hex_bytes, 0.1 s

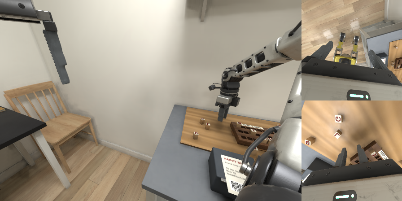R 356 308 449, 4 100 -6, 80 0 60, 32. L -191 40 141, 0 100 0, 78 0 62, 110. Base. Camera 396, 0 43 90, 100 0 0

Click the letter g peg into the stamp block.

90F79D81A8008308F2B5B800800800800800800000800800800
